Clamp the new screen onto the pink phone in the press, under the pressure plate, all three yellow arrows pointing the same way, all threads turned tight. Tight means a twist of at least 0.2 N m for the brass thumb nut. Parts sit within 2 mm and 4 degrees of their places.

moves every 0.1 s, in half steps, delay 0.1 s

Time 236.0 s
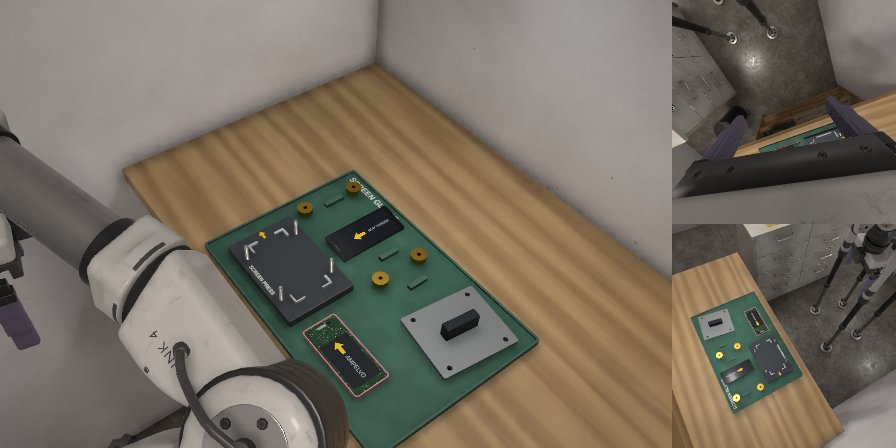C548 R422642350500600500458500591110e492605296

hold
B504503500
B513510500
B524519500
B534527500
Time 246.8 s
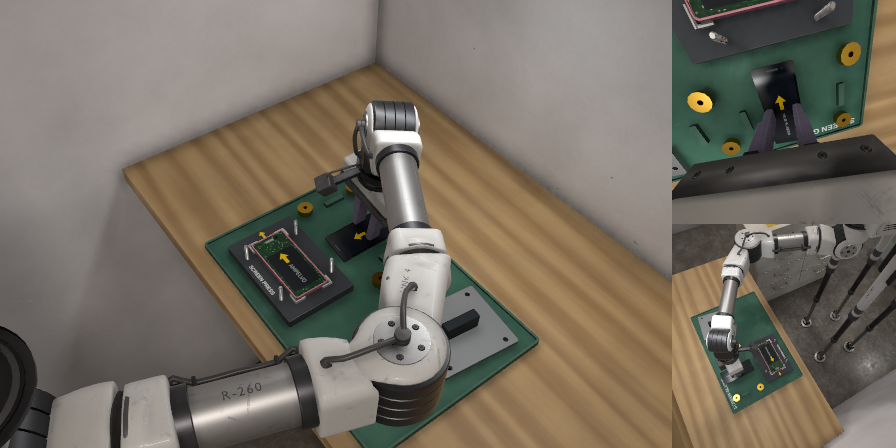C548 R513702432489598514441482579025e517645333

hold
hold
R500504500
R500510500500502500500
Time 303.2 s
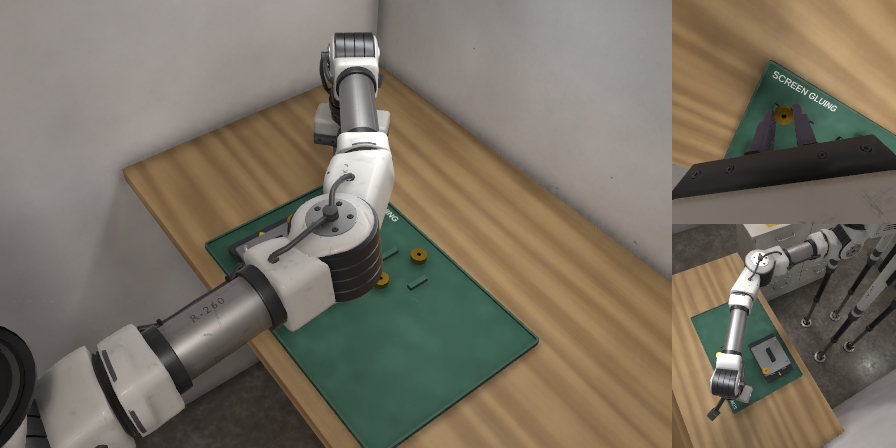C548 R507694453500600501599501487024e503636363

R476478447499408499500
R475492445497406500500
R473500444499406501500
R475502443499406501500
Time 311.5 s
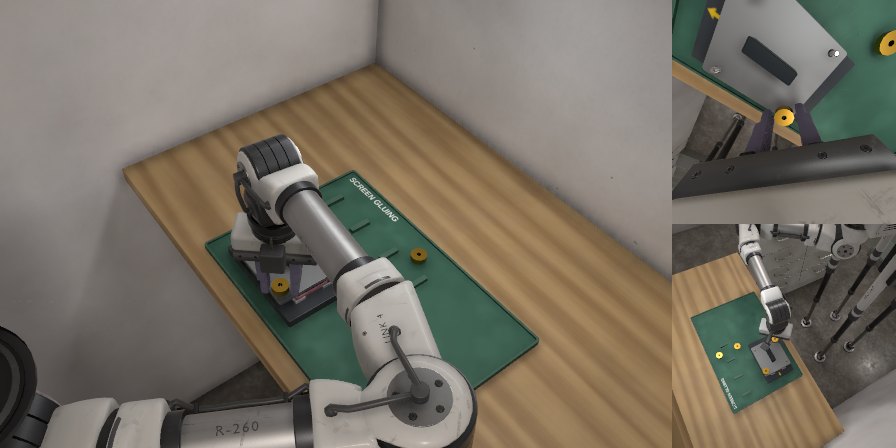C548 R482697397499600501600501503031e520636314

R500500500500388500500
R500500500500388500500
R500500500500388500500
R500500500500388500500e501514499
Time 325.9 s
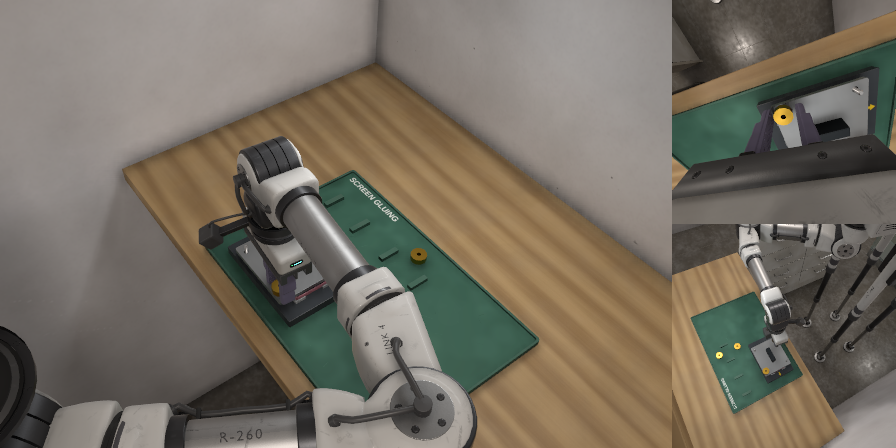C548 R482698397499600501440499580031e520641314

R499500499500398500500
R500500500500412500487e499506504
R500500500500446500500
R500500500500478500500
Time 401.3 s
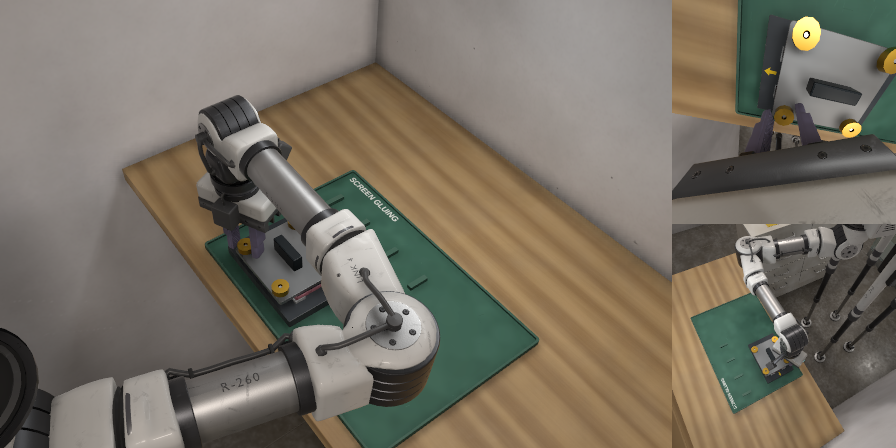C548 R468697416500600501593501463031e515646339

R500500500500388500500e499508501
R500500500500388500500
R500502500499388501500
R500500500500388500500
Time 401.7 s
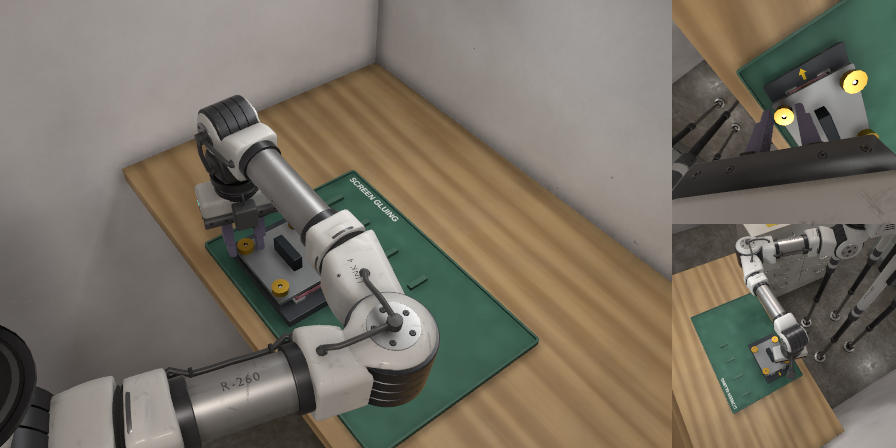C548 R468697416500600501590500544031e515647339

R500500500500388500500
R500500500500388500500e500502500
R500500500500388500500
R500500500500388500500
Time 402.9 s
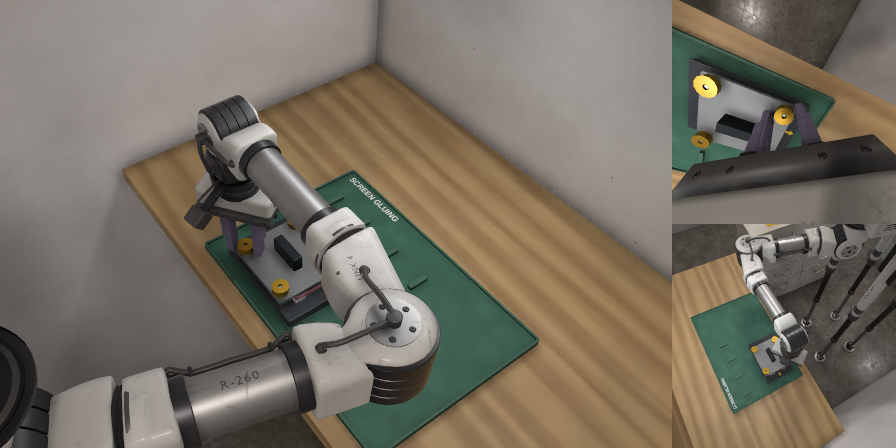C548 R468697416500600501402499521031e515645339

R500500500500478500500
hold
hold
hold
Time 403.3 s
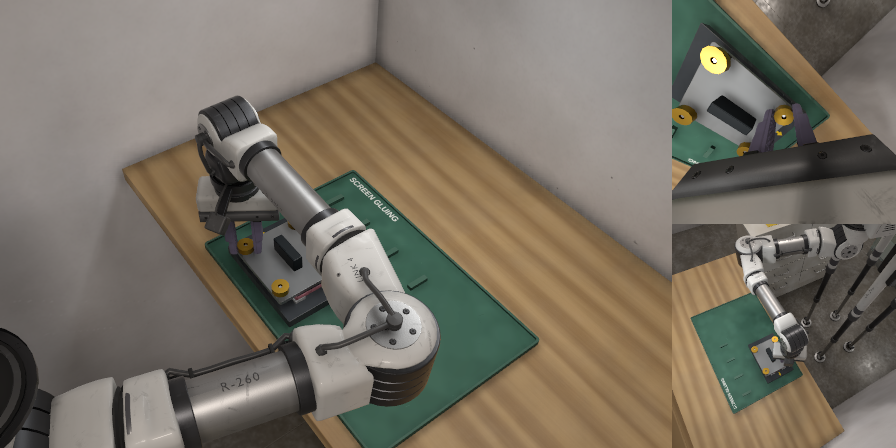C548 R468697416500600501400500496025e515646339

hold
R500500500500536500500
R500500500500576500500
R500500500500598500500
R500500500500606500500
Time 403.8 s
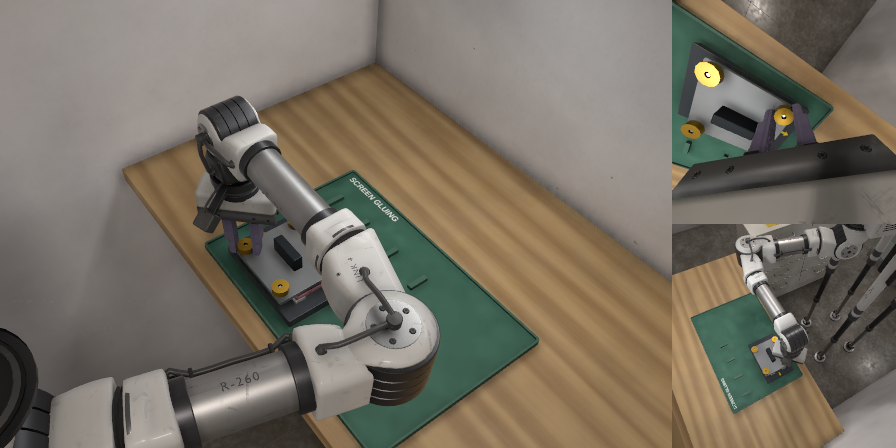C548 R468698416500600501403499523024e515646339

R500500500500610500500e500502500
R500500500500612500500
R500500500500612500500e499508501
R500500500500612500500
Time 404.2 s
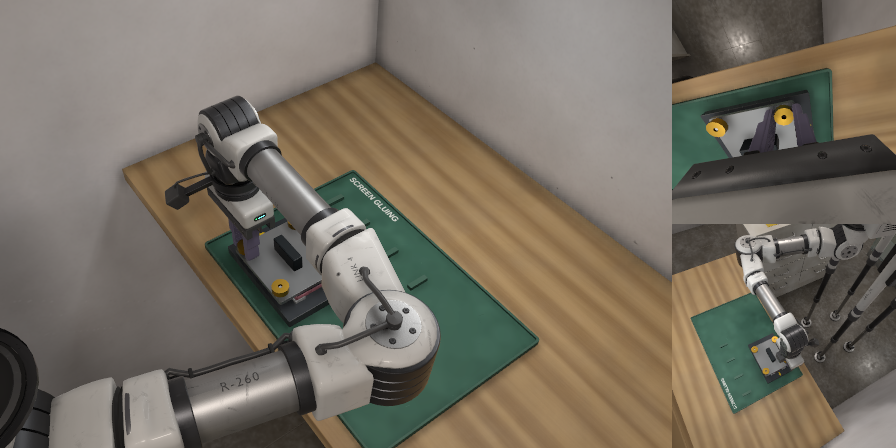C548 R468698416499600501449499586024e515646339

R500500500500612500500
R500500500500612500500
R500500500500612500500
R499500501500612500500
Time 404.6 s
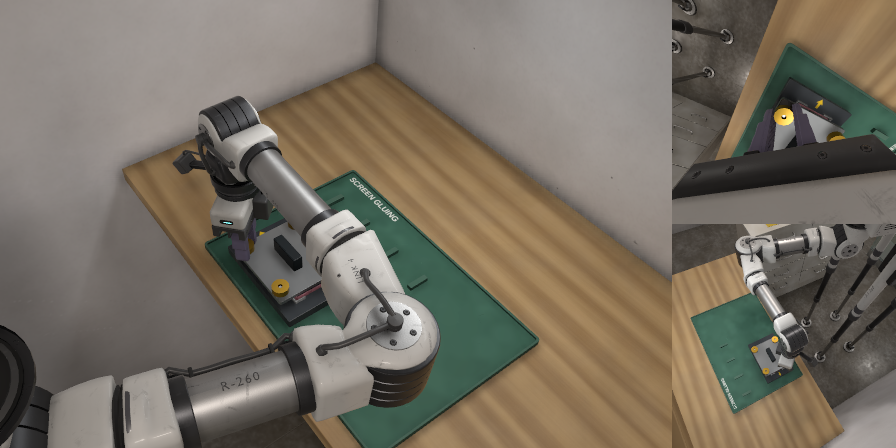C548 R468698416499600501529500596024e515646339

R499500501500612500500
R499500501500612500500e500508500
R500500500500612500500
R500500500500612500500
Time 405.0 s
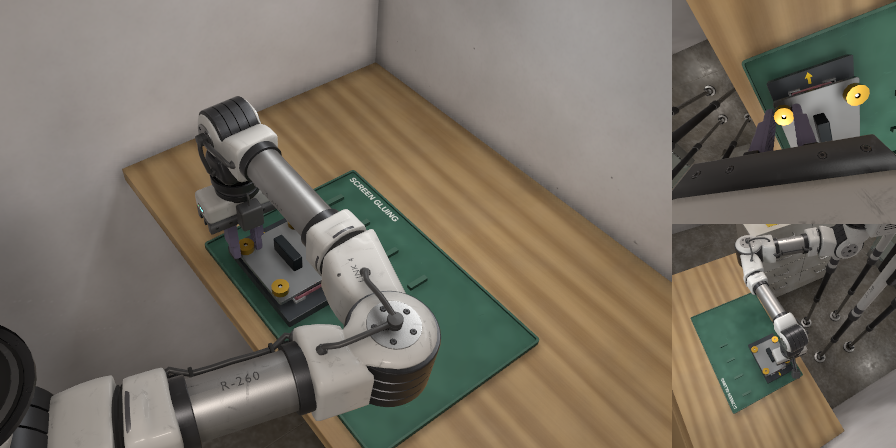C548 R468698416499600501590500543024e515646339

R499500501500612500500
R499500501500612500500
R499500501500612500500
R500500500500612500500e500506500
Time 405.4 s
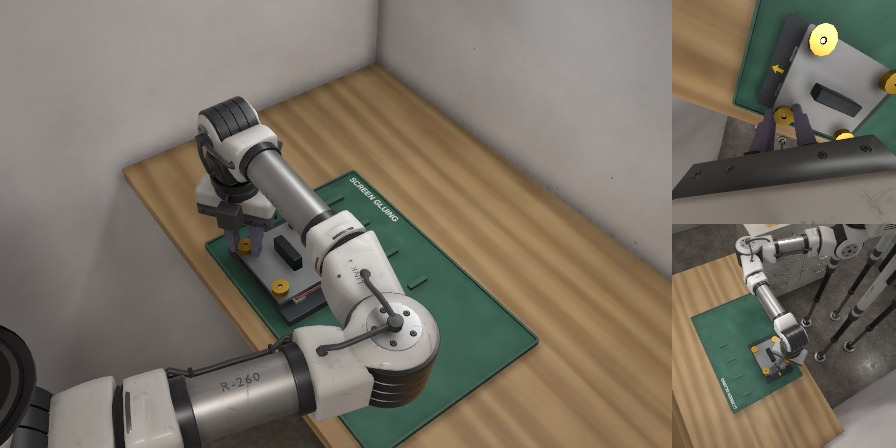C548 R468698416499600501592501462024e515646339

R500500500500612500500
R500500500500612500500
R500500500500612500500
R500500500500610500500e500504500
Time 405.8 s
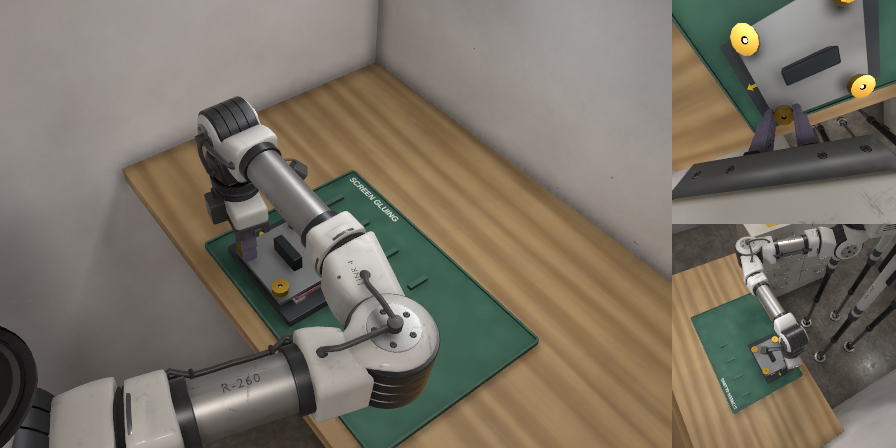C548 R468698416499600501534501406024e515647339

R500500500500602500500
R500500500500588500510
R500500500500556500507
R500500500500524500500
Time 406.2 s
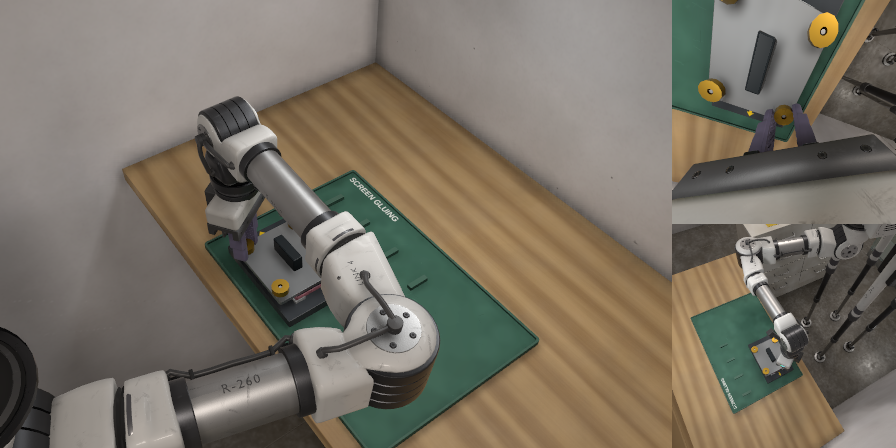C548 R468698416500600501461501408024e515647339

hold
hold
hold
hold
hold
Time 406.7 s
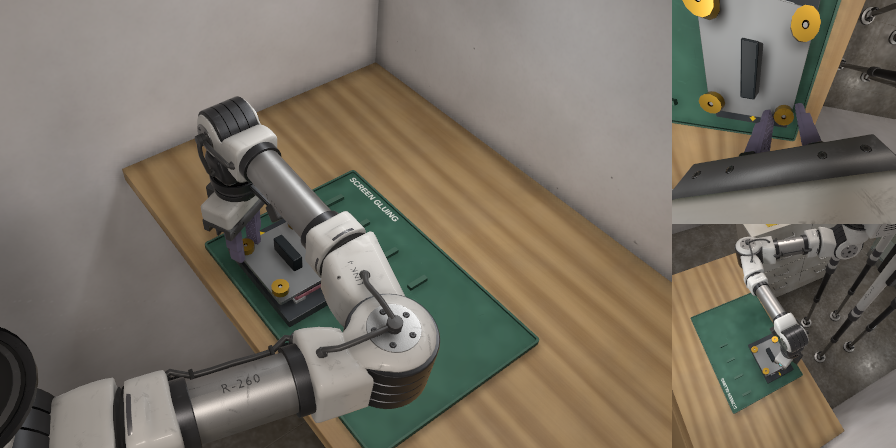C548 R468698416500600501451501413031e515647339

R500500500500464500500
R500500500500426500500
R500500500500402500500e499506501
R500500500500392500500
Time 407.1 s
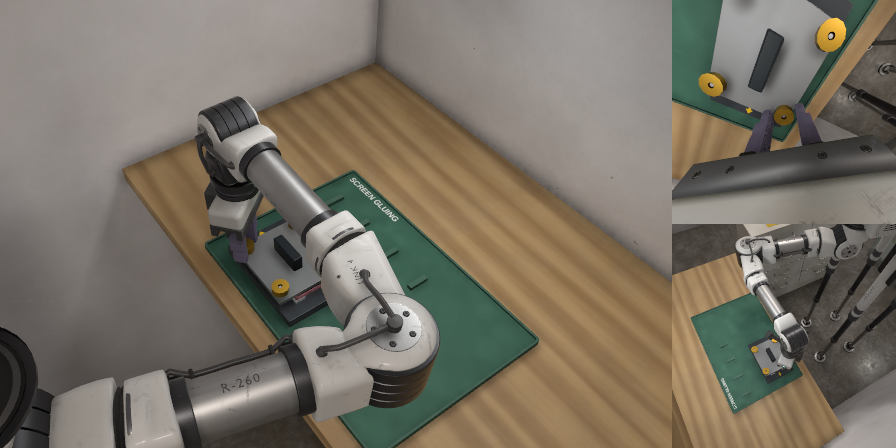C548 R468698416500600501485501401031e515647339

R500500500500388500500
R500500500500388500500
R500500500500388500500
R500500500500388500500e500502500
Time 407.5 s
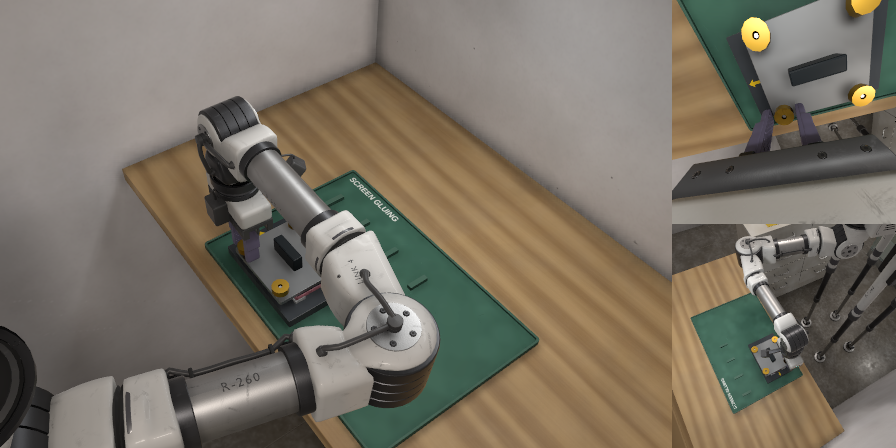C548 R468698416499600501563501422031e515647339

R500500500500388500500
R500500500500390500500
R500498500500390500500
R500500500500388500500
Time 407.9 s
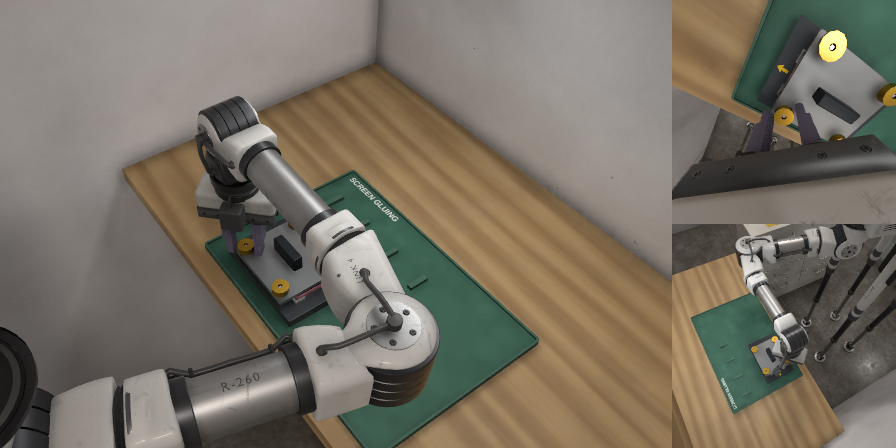C548 R468698416500600501600500493031e515646339

R500500500500388500500e500502500
R500500500499388501500
R500500500499388501500
R500500500500388500500
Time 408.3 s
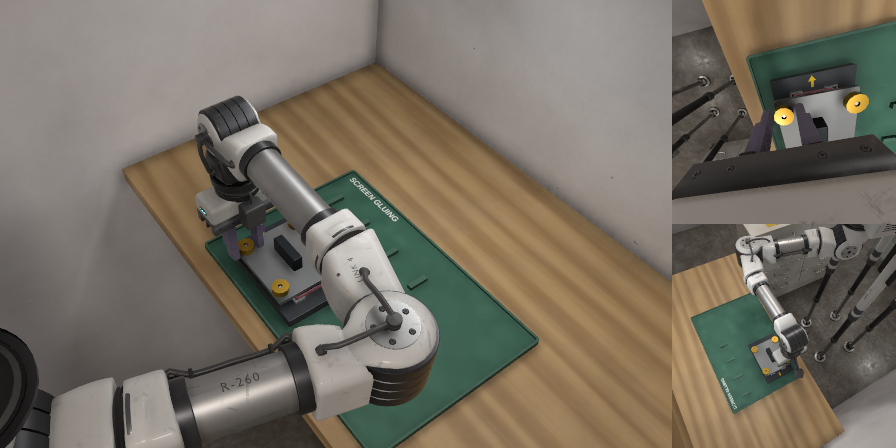C548 R468698416499600500572500569031e515646339

R500500500500388500500
R500500500500388500500e499508501
R500500500500388500500
R500502500500388500500
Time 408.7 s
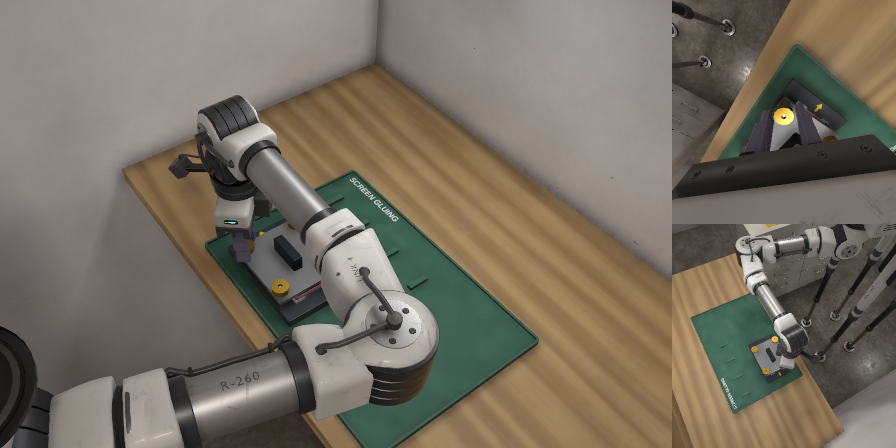C548 R468697416500600500497500600031e515646339

R500502500500388500500
R500500500500388500500
R500500500500388500500e500502500
R500500500500390500500
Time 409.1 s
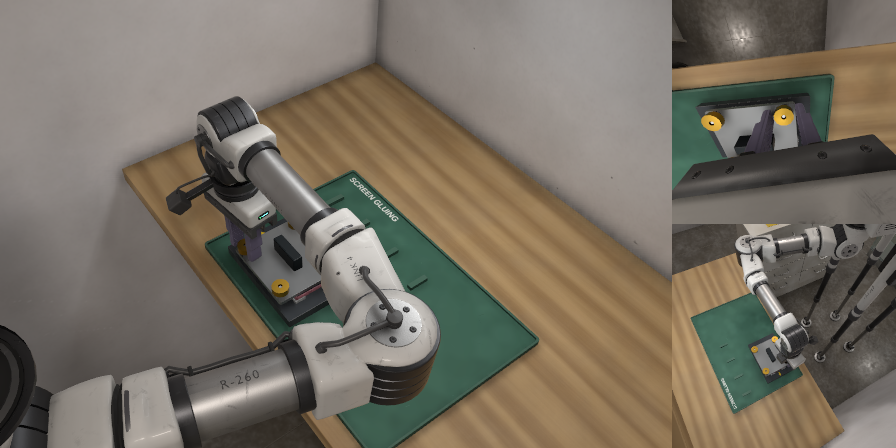C548 R468698416500600501424499565031e515645339

R500500500500398500500
R500498500500412500480
R500500500499446499500
R500500500499478499500
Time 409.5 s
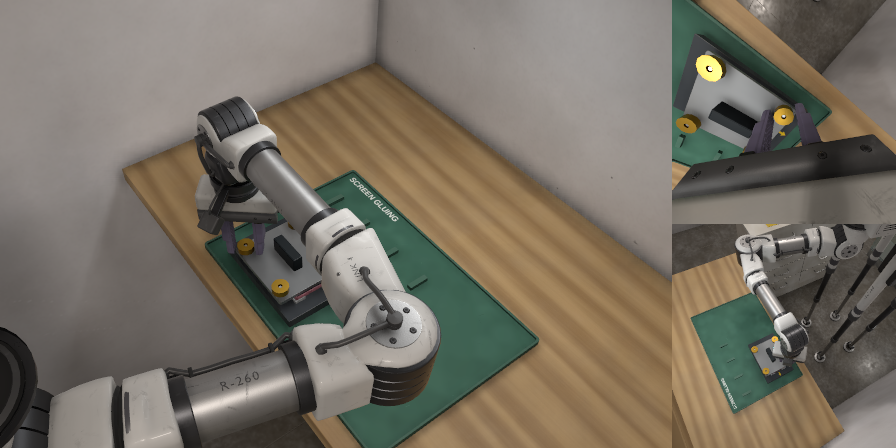C548 R468698416500600501400500501031e516645339

R500500500500494500500
hold
hold
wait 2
R500500500500528500500
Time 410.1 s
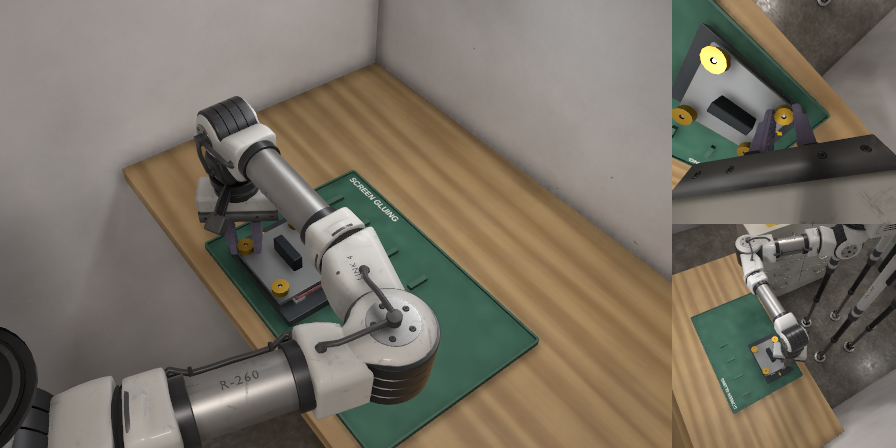C548 R468698416500600501400500496024e515645339

R500500500500560500500e500506500
R500500500500586500500
R500500500500602500500
R500500500500610500500
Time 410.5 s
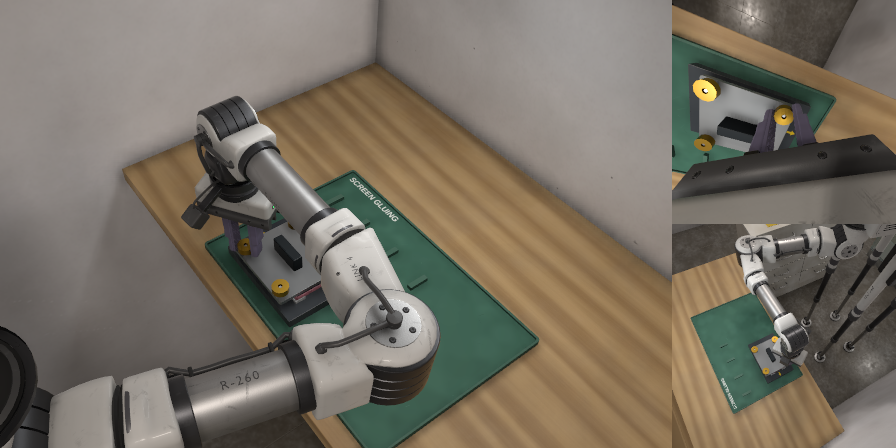C548 R468698416500600501410500543024e515646339

R500500500500612500500e500506500
R500500500500612500500
R500500500500612500500
R500500500500612500500
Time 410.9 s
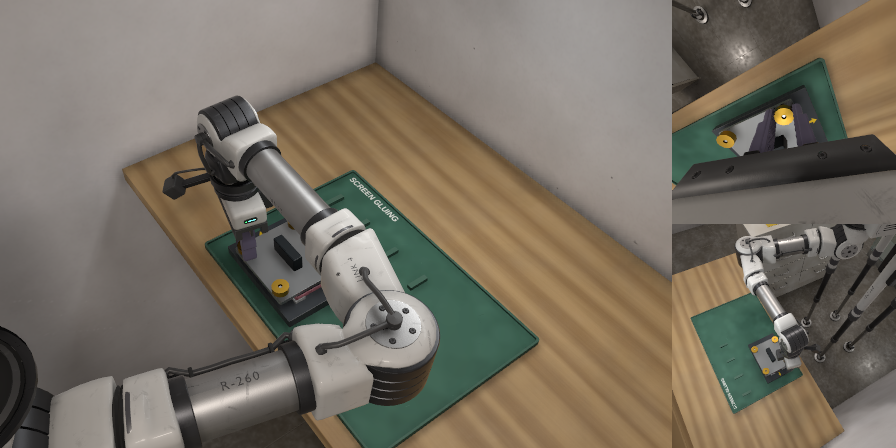C548 R468698416500600500471500596024e515646339

R500500500500612500500
R500500500500612500500e499508501
R500500500500612500500
R499500501500612500500
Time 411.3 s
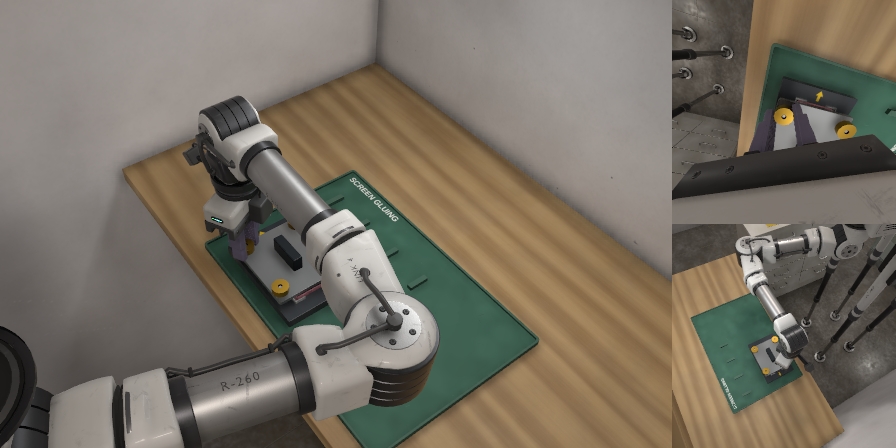C548 R468698416499600500551500586024e515646339

R500500500500612500500
R500500500500612500500
R500500500500612500500
R499500501500612500500
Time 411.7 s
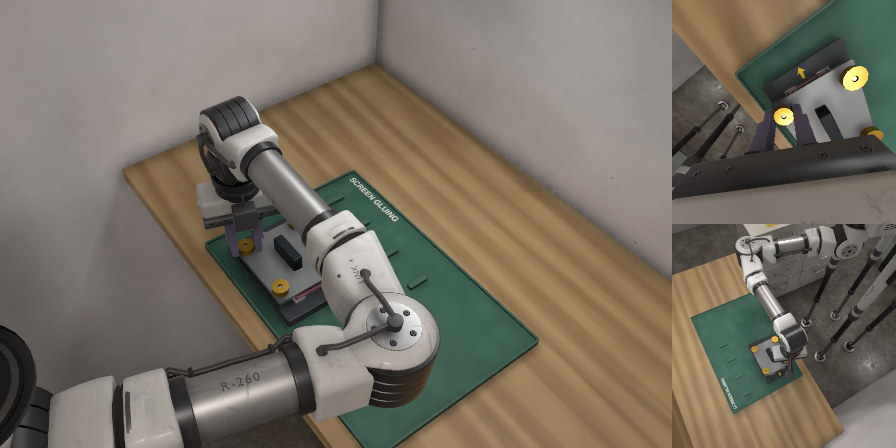C548 R468698416499600500598501520024e515646339

R499500501500610500500e500508500
R500500500500594500500
R500500500500578500500
R500500500500570500500
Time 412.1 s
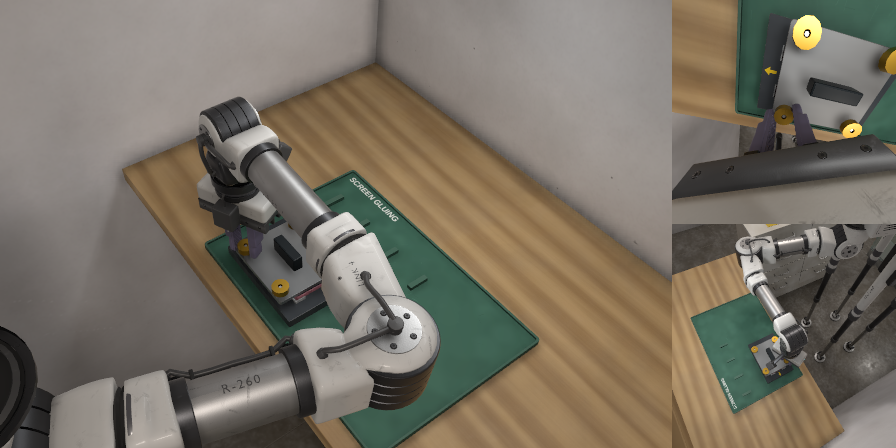C548 R468698416499600501586501448024e515647338

R500500500500570500500
R500500500500570500500
R500500500500570500500
R500500500500570500500e500506500
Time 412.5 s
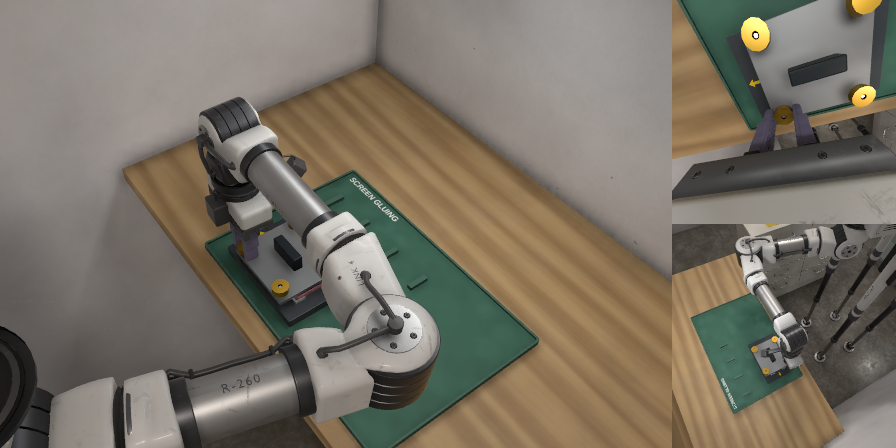C548 R468698416499600501549502413024e516647338

R501500501500566500500
R500500500500498500500
hold
hold
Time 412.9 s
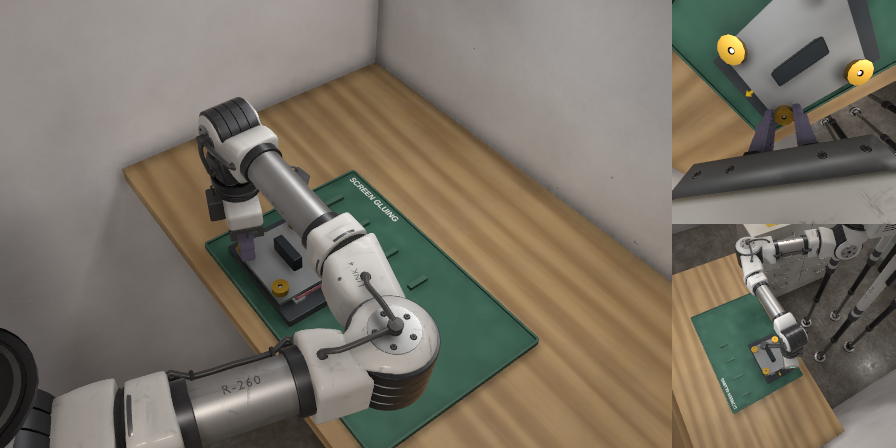C548 R468698416499600501531502405025e516647338

R500500500500498500500
hold
R500500500500498500510
R500500500500498500508
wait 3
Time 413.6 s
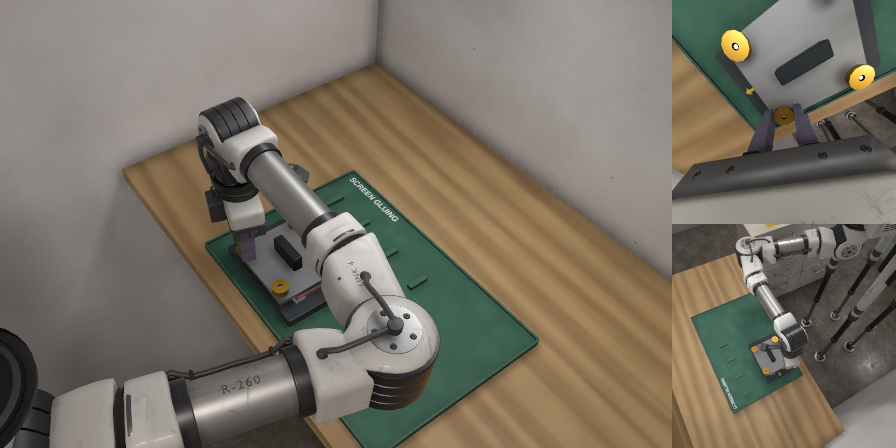C548 R468698416499600501533501405034e516647338

R500494500
R500484500
R503472503500498500500
R509464505500494500500
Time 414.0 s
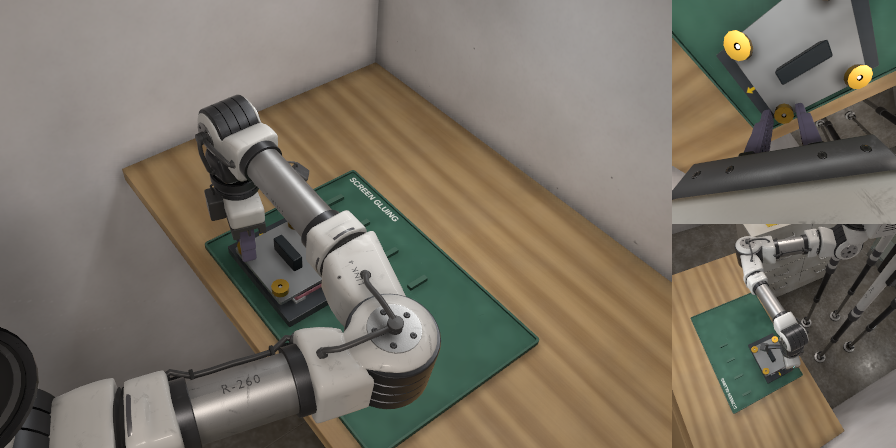C548 R468696416499600501533502406032e516646338

R526472519500484500500
R547486534500470500500
R562498545500458500500
R569500549500454500500
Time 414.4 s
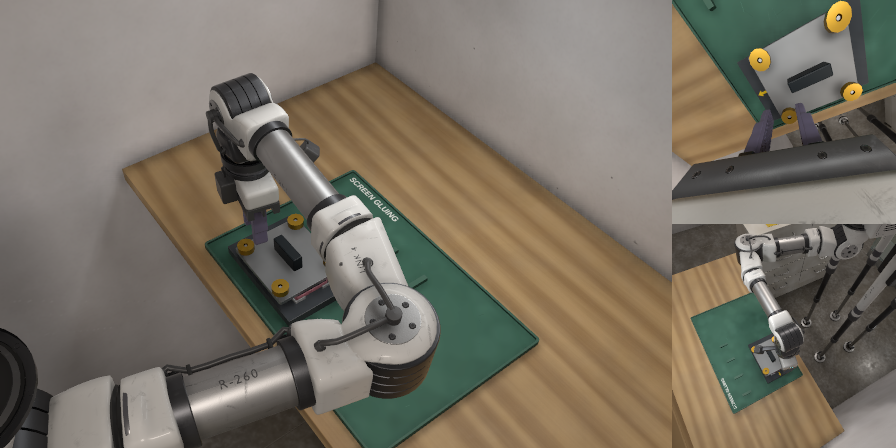C548 R473691420499600501545502410032e515643340

R558504541499462499500
R537508527499474499500
R517510514501486499500
R507510504
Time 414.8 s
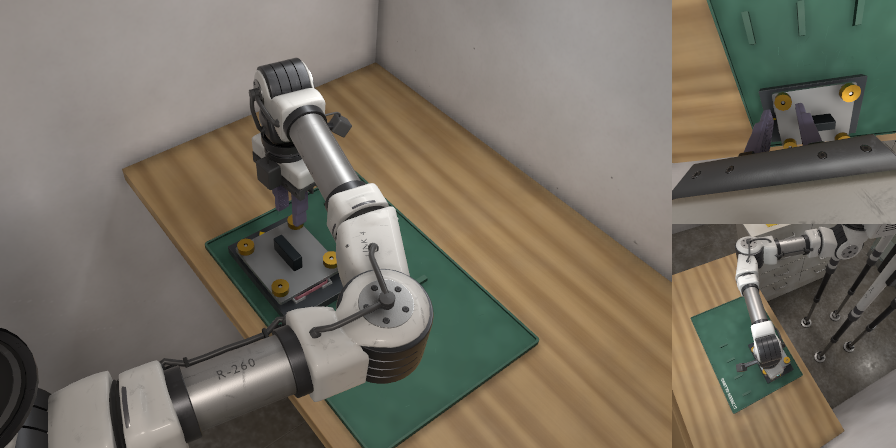C548 R485691429499600500567501426032e514643343

R503508500
R500504500
hold
hold
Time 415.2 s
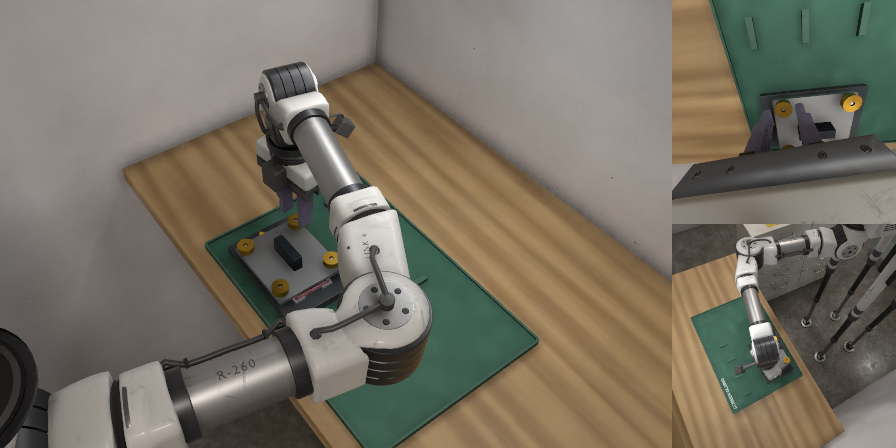C548 R486693429500600501569501427032e514644343

R500508500500498500500
R500516500500496500500
R500518500500496500500
R500516500500496500500
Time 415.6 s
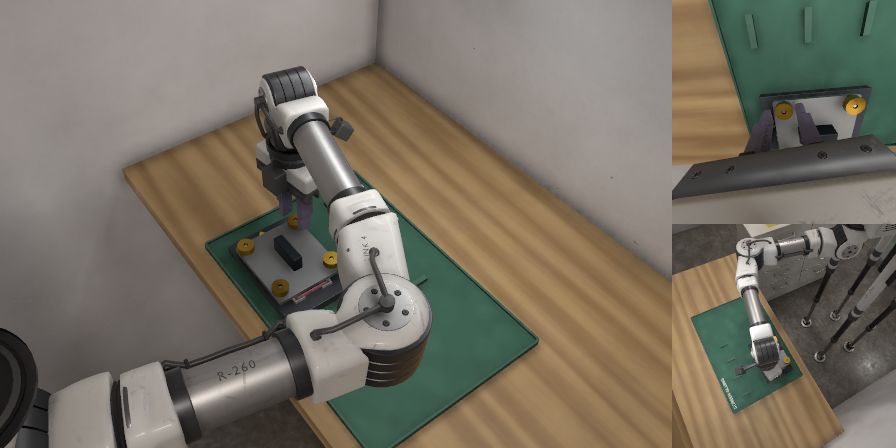C548 R486695429499600501570501429032e514644343

R500512500
R500508500
hold
hold
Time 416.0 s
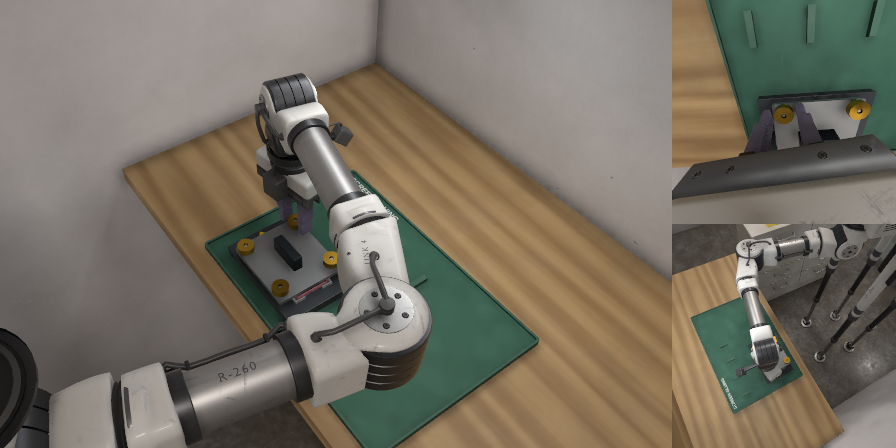C548 R486697429499600501571501430032e514646343

R500500500500500500479
hold
hold
hold
hold
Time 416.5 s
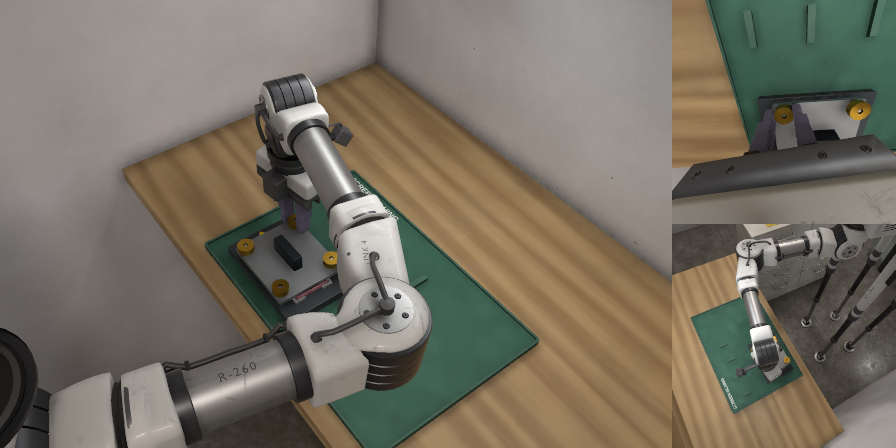C548 R486697429499600501571501430024e514646343

hold
R500500500500528500500
R500500500500554500500
R500500500500564500500e499510501
R500500500500564500500
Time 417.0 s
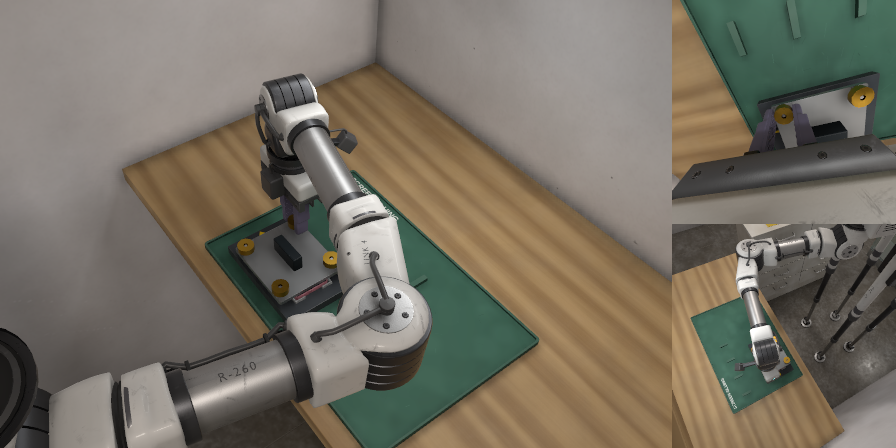C548 R486697429500600501551501414024e514646343

R500500500500564500500
R500500500500564500500
R500500500500564500500
R500500500500494500500
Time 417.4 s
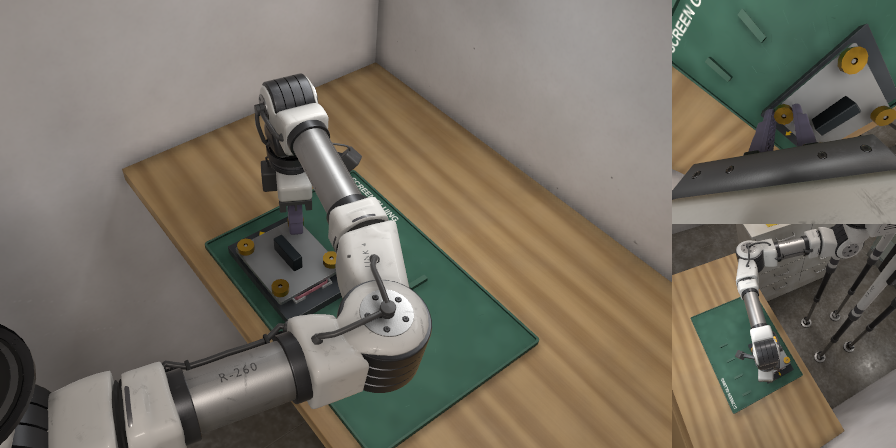C548 R486697429500600501507501400025e514647343

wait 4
R500500500500500500510
R500500500500500500508
hold
hold
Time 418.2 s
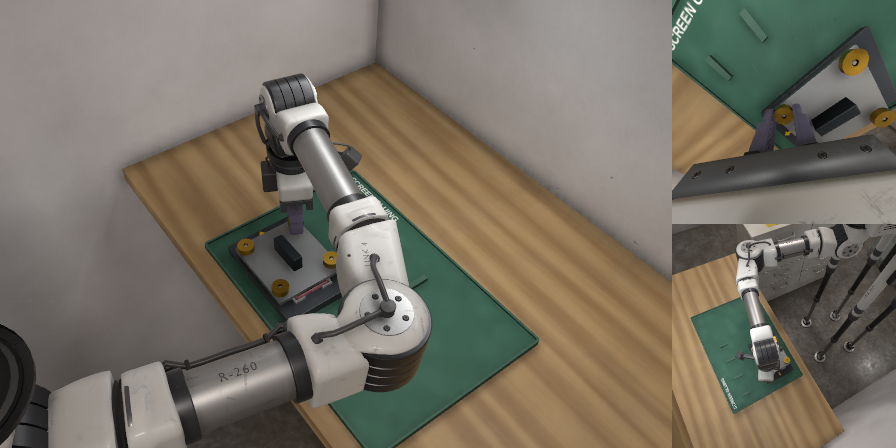C548 R486697429500600501515501401024e514647343

hold
hold
hold
R500490500
R500478500500500500528
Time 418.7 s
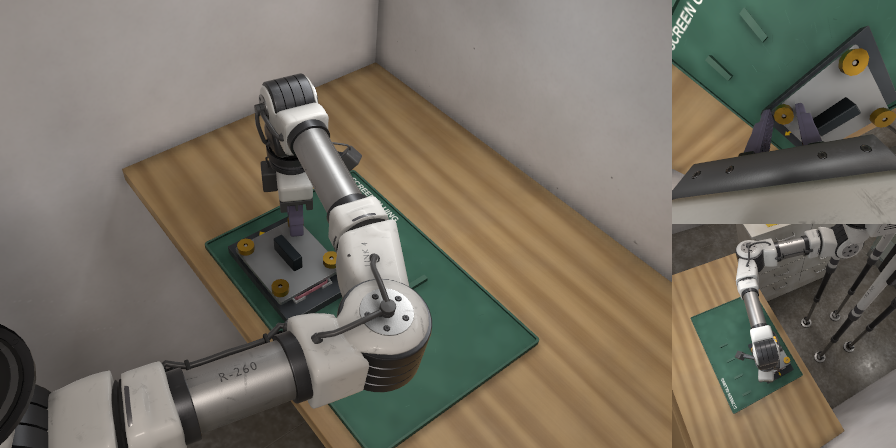C548 R486697429500600501515501401032e514647343

R496454493
R490432485
R482416472
R475414460e506432473
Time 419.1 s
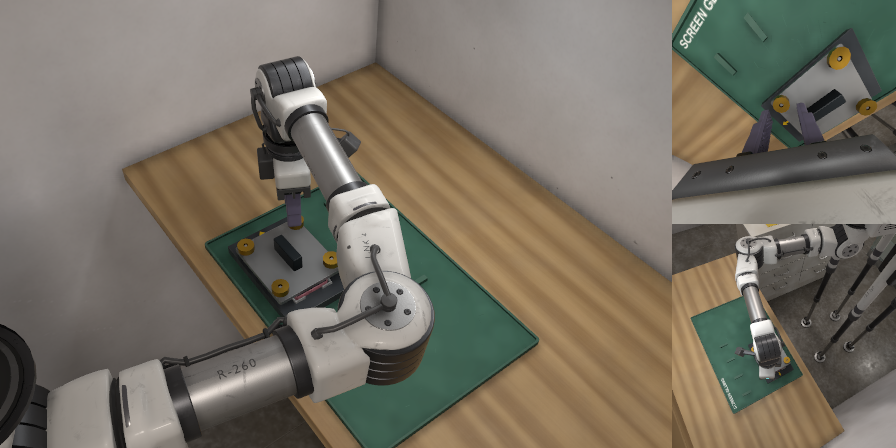C548 R485688428500600501515501401043e514642342

R471420453e506432467
R471430450e502426463
R475456460e501442467
R484482473e501470479
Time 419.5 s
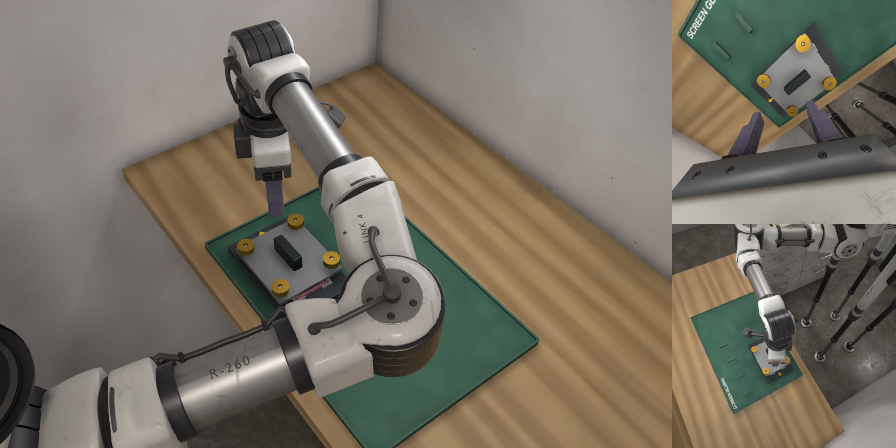C548 R479671418500600501515501401060e515628336

R493500487
R498508496
R500508500
R500504500
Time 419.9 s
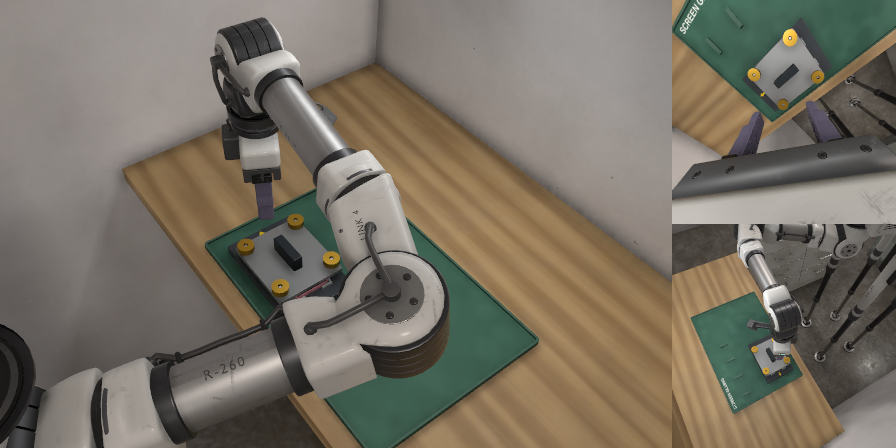C548 R477669414500600501515501401060e515624333

hold
hold
hold
hold
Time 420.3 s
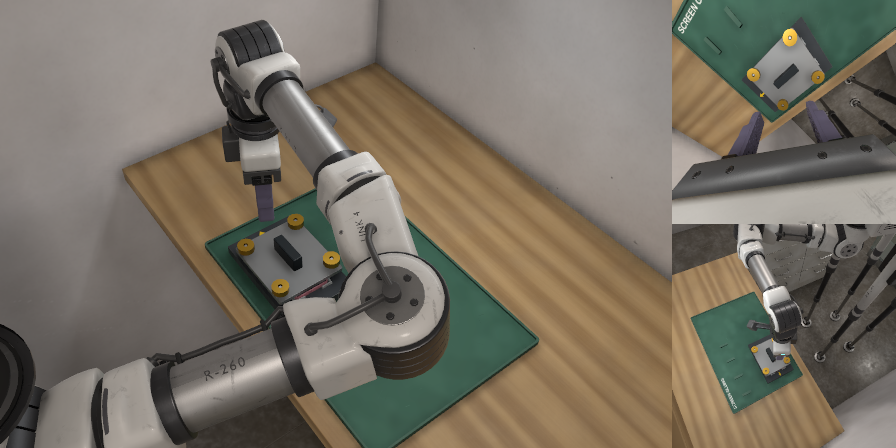C548 R477670414500600501515501401060e515624333

hold
hold
hold
hold
